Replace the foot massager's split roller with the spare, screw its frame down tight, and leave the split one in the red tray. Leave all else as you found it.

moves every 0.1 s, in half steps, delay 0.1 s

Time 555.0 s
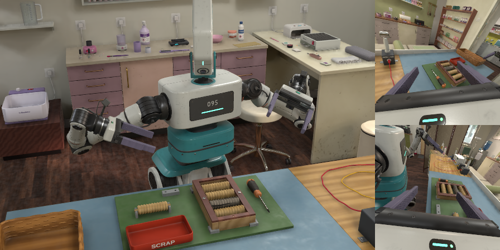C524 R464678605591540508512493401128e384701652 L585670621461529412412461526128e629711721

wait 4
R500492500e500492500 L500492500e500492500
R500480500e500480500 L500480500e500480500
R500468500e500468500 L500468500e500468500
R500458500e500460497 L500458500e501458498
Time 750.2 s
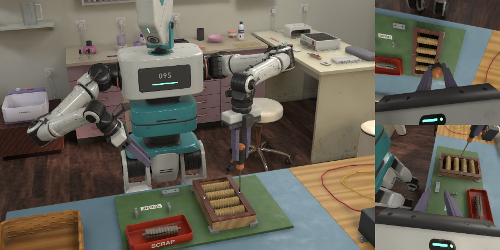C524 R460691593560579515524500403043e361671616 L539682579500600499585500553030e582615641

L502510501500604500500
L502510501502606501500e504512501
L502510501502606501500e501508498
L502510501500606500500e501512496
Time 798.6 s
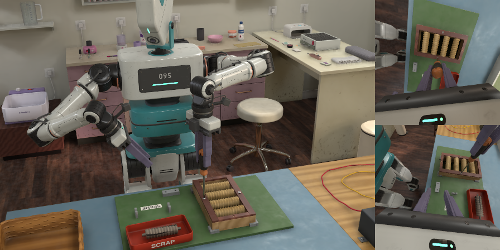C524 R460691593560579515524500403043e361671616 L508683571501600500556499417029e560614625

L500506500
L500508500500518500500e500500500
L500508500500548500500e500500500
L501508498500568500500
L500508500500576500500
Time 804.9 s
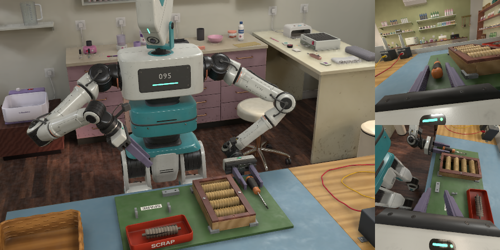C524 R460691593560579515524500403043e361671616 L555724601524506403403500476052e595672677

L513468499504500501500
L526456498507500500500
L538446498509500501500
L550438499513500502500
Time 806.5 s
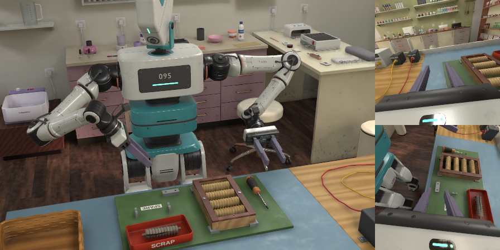C524 R460691593560579515524500403043e361671616 L574699601523524406403500477052e603640707

hold
hold
hold
hold
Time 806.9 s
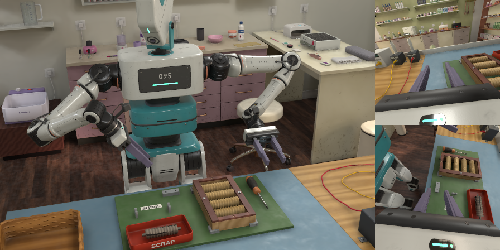C524 R460691593560579515524500403043e361671616 L574699601523524406403500477052e603640707

done
